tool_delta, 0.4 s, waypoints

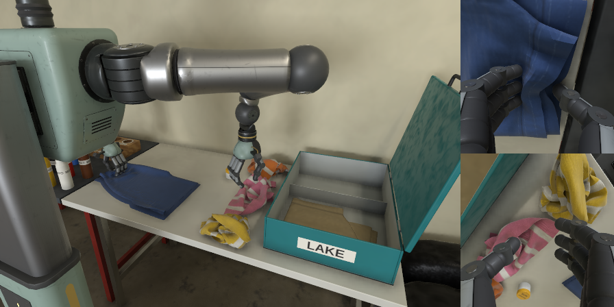R 53 473 851, 1 100 0, -92 1 -40, 45, tips 0 -32 145, 23 31 147, 0 31 147, -23 31 147. L -568 628 1222, 6 100 -2, -89 6 45, 39, tips 0 29 145, 23 -28 146, 0 -27 146, -23 -27 146. Base. Camera 648, 0 41 91, 100 1 0

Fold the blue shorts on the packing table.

R500500500500500500501t500500500i500499500m500500501r500500501 L500495503500500500477t500493500i500507500m500507500r500506500 B500500500
